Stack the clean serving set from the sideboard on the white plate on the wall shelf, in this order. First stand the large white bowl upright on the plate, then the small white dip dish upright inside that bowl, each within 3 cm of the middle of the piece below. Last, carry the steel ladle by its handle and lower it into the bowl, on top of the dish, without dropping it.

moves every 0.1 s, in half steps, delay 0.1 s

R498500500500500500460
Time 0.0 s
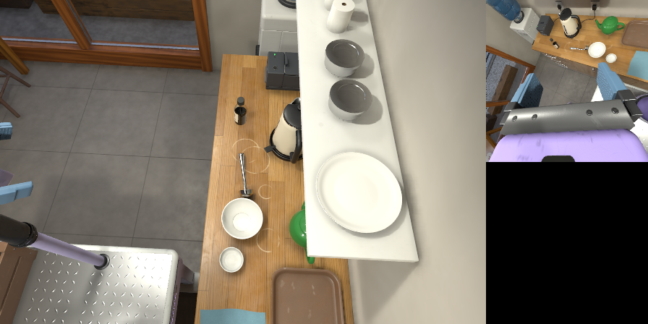C564 R414607303567556548546520413094e420596183

R514500499500500500460
R541504499498500500460
R565514497498500502477
R578526499498500502500
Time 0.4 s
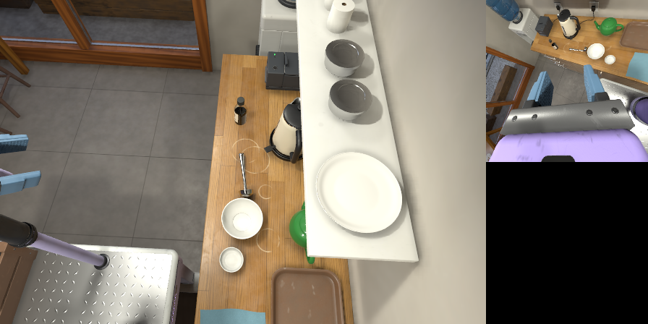C564 R420608303567557548546520413050e420596182

R584540497497500503500
R584552497e510506479
R580562498496500501500e511504483
R576570499497502503500e506504488
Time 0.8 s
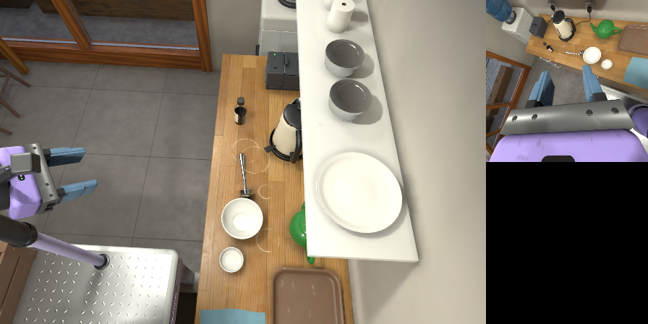C564 R441620302566560546545518413050e422598176

R569574498497502503500e503502493
R564578500
R560582501497500503500
R558586501497500503500
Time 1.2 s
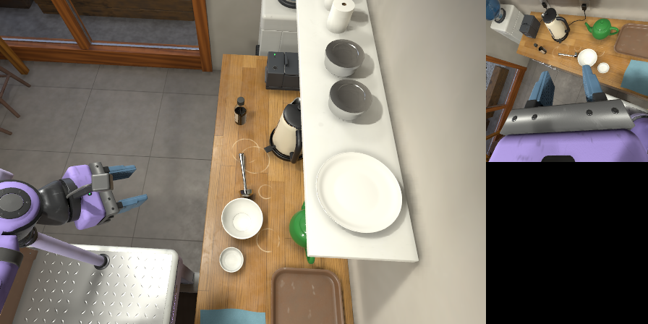C564 R456637302565562545544517412050e422598176

R555588500497500503500
R551588499497500503500
R549588501e499492533
R549592501497500503500e501492541
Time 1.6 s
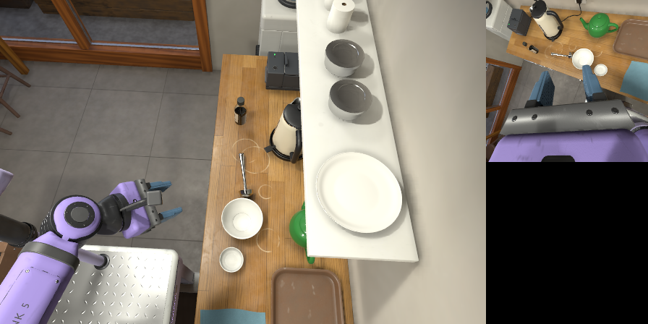C564 R468657302564564543544516412050e421597181

R545594500
R543592500497502503500
R543594500
R541594501496500501500
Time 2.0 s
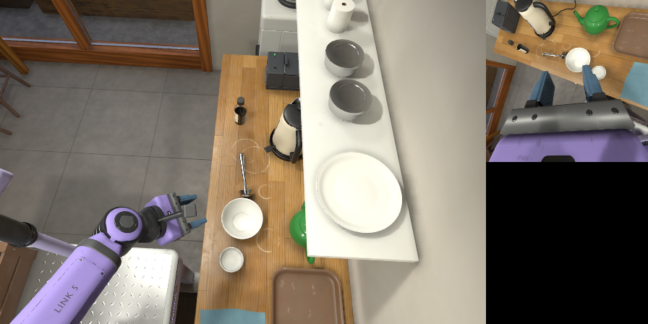C564 R479678302563566541543515411050e420595194

R539594501497500503500
R537596502497500503500
R537596502
R537596502497500503500
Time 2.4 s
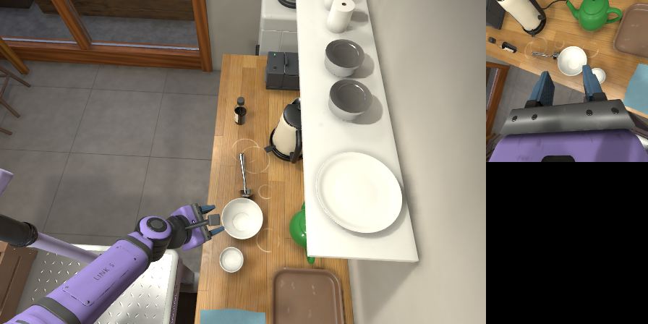C564 R488699303561568539543513410050e421594214

R537596500
R537594500498500502500
R537596502497500503500
R535594502
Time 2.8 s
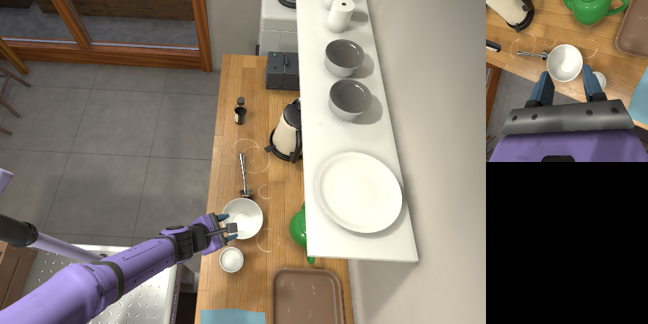C564 R496718302560571538542512410050e426597232

R535590502498500500500e562540590
R533584501498500502500
R527572502498500502500
R522558499498502500500
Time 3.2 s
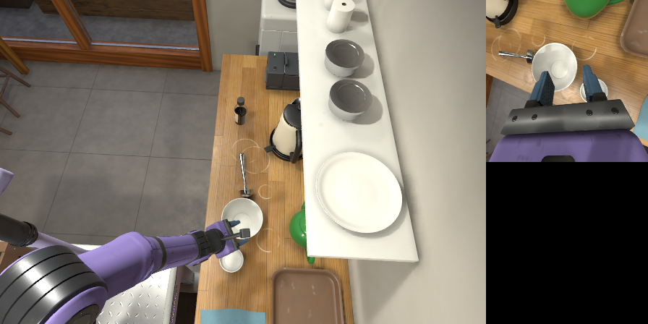C564 R504740303559573536542511410050e443608255

R512536499
hold
hold
hold
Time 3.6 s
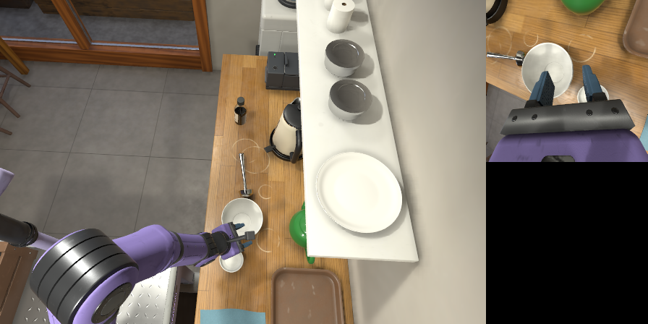C564 R506745303559573535541510409050e447611259

R498498498
hold
R498496498
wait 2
R498502500
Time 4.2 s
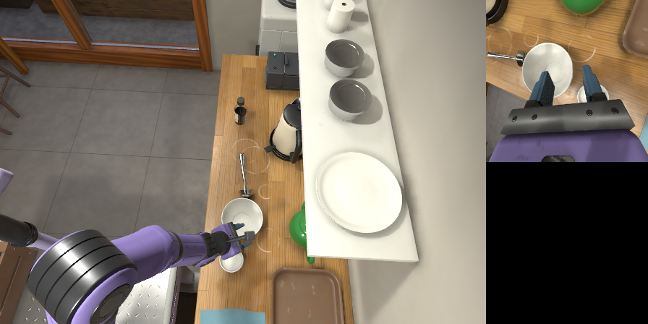C564 R506745303559573535541510409050e447611258

R503520503
R510540506e548528522
R517554511
R521562512
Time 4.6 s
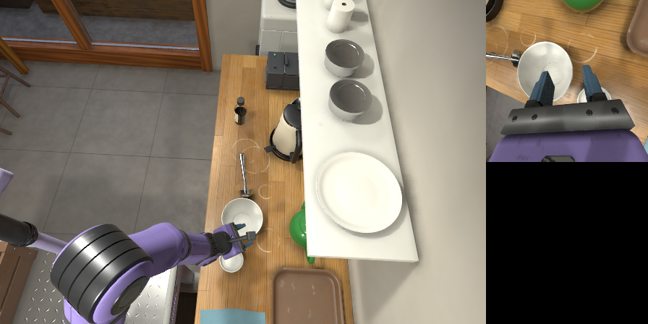C564 R508753304559573535541510409050e456617263

R519558512500498500500e562548529
R521550512e560544519
R517540511e543536517
R512528509
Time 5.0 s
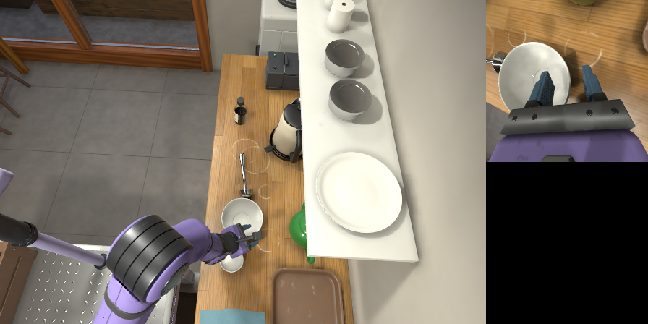C564 R513764307559573535541510410050e465625268

R505512505
R500502500
hold
hold
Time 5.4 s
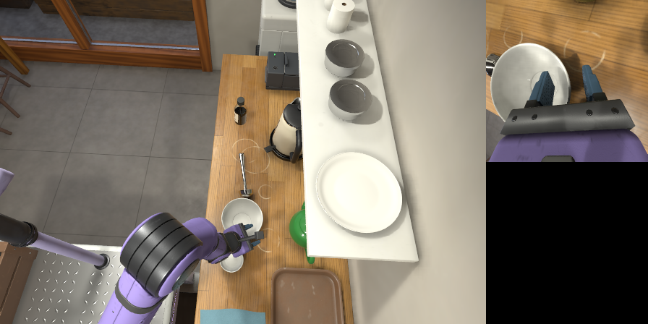C564 R514767307559573535541510410050e469628270

R498498500500500500460
R498498500500500500460
R498496498500500500460
R498496498500500500476
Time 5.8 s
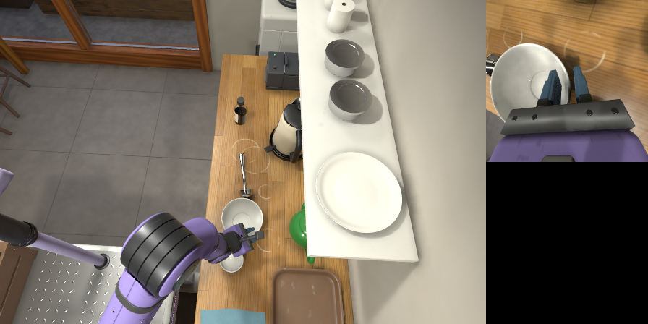C564 R514767307559573535541510410012e469628270

hold
hold
hold
hold
hold
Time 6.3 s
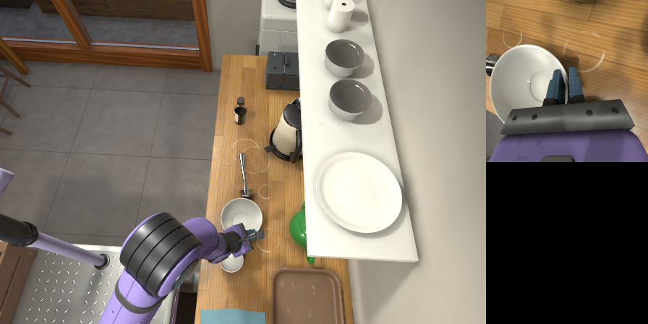C564 R514767307559573535542510410011e468628270

hold
hold
R496496501
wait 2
R498496498
R498492498
R498472498502502500500
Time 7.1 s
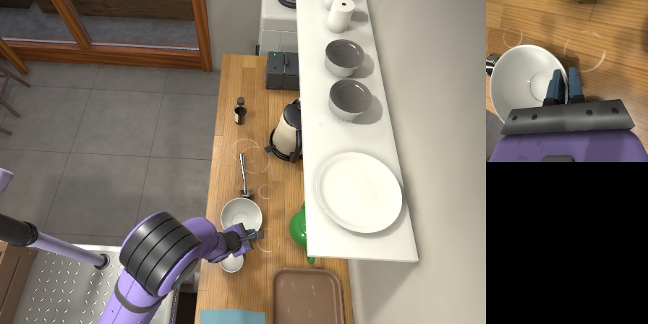C564 R514767308559573535541510410011e468628270

R498450498502504500500
R497428497502506502500
R499412496500506502500
R501400496500508500500e426438453
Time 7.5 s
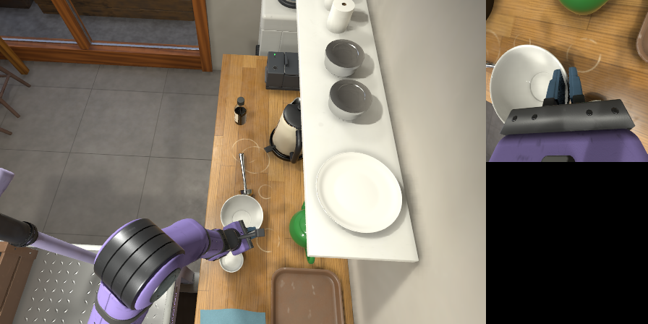C564 R514755307560573533539510408011e462621265

R502396498502508500500e419444453
R503390497502508500500
R503394495502508500500
R501408496502508500500
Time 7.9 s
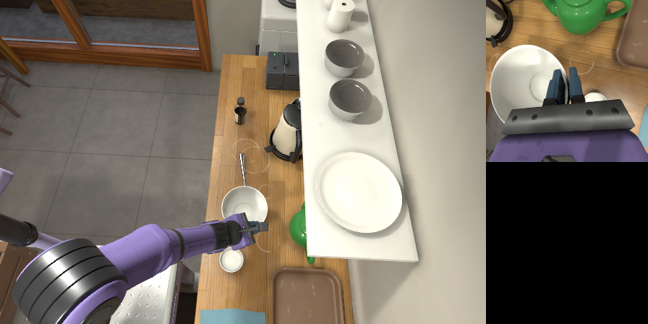C564 R515733307561573529534510406011e445609255

R502418498502506500500
R503426497500506500500e452480468
R503430497500506500500
R502430498502506500500
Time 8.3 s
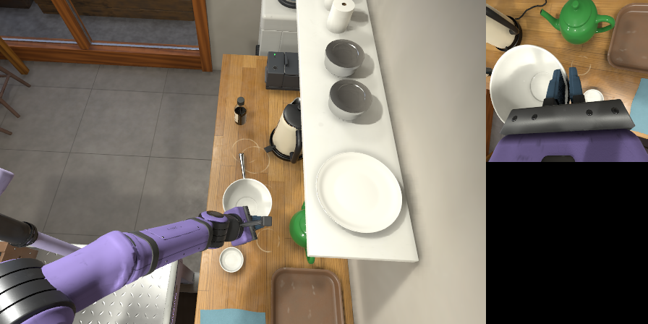C564 R516716306563573526529509405011e432603247

R502432498
R501420496502506502500
R503402495502508502500
R501392494500508500500
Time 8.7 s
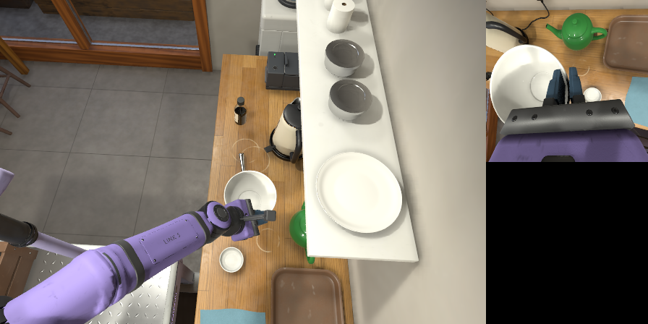C564 R517700305564573524525510404011e429599236

R503390495500506500500
R503390495502508500500
R505394495502508500500
R511392495502508500500
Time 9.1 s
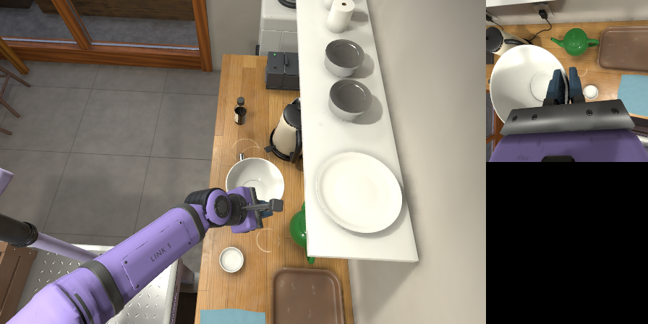C564 R519674304565573519519509402011e425595219

R521394493502508500500
R533400490502508500500
R543406490502508500500
R557414489502506500500
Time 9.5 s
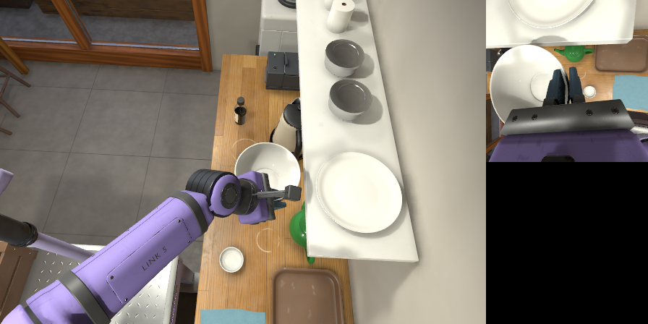C564 R524655303566573516514509401012e425595216

R571426488502504500500
R585440485
R589456486
R597468484
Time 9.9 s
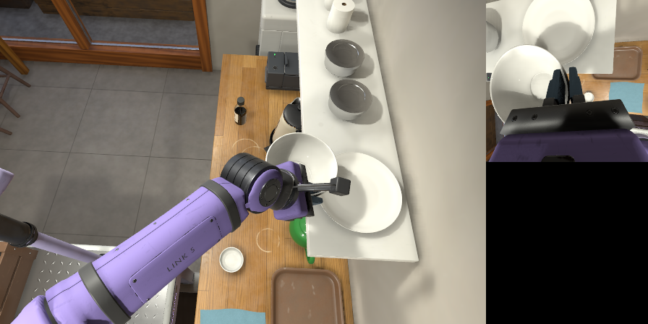C564 R541640300566574515511509401011e429596222

R599480484
R601490483
R597498484
R583514487
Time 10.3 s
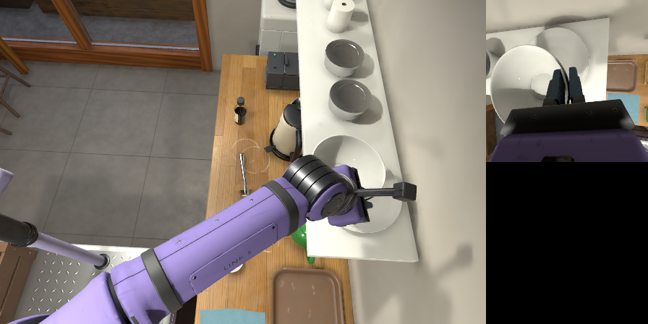C564 R564638296566574515511509401011e440599231

R561532490
R536540494e523512521
R514542497
R498526500
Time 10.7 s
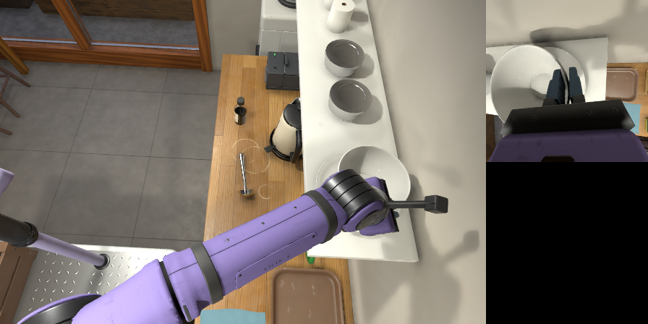C564 R576645294566573515511509401011e450603237

hold
R496498499
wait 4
R496502501
R496506501
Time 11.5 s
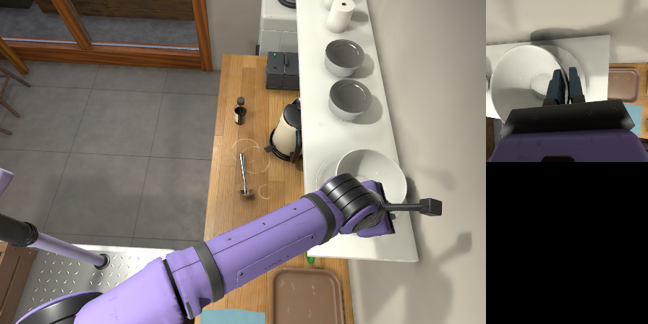C564 R576648294566573515511509401011e450604238

R496508499
R498508498
R498508498
R496508499
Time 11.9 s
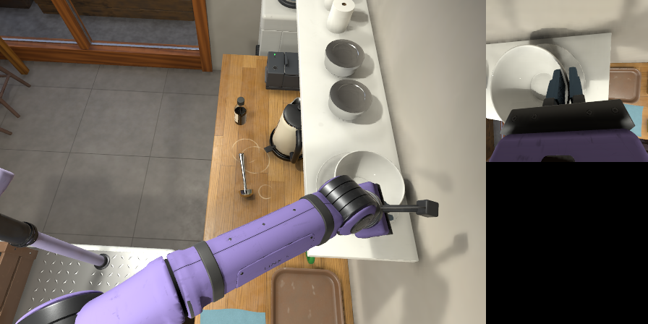C564 R576650294566573515511509401011e450604238

R496506499
R496506499
R498496498
hold
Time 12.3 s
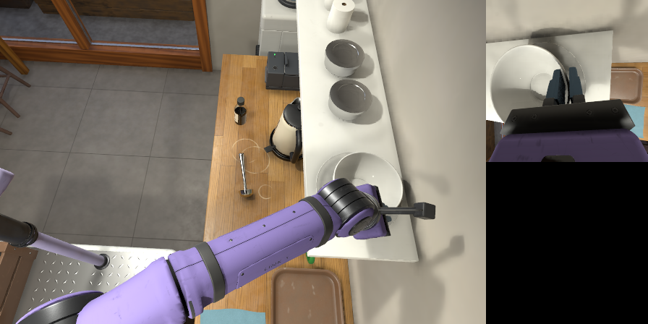C564 R576652294567573515511510401011e450604238

hold
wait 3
R496496501500500500523
hold
hold
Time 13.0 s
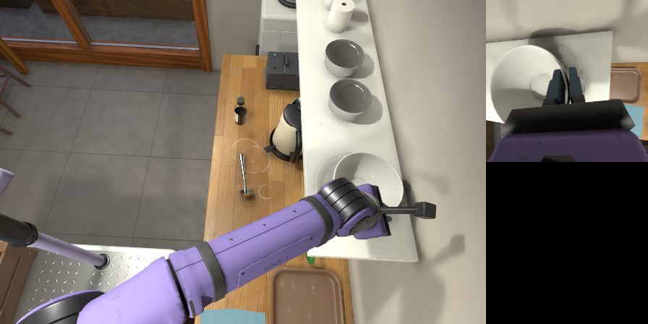C564 R576652294566573515511509401020e450604238

hold
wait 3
R496496499500500500540
R491478498500500500540
R483456496500500500540
